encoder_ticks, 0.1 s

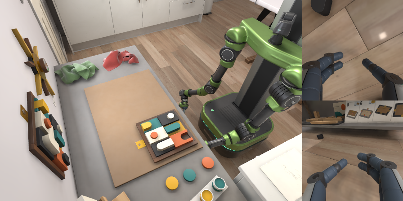R joints 62 2 49 53 -108 -39, 378 -324 91, 86 40 -31, 42 -91 0, 22, tips 0 -20 145, 12 19 146, -12 19 146. L joints -13 9 68 35 -91 63, 459 73 73, 6 2 -100, -59 -81 -5, 41, tips 0 30 146, 12 -29 146, -12 -28 146. Torso joints 38. Base. Camera 1030 560 1542, -26 -60 -76, -91 42 -1
2757,2067,2605,2655,814,1608,22,0,-20,145,12,19,146,-12,19,146,1900,2147,2821,2444,1010,2759,41,0,30,146,12,-29,146,-12,-28,146,38,0,0,2048

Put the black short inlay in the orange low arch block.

2757,2068,2603,2654,815,1608,22,0,-20,146,12,19,146,-12,19,146,1900,2149,2817,2444,1011,2759,41,0,30,146,12,-28,146,-12,-28,146,38,17,0,2048
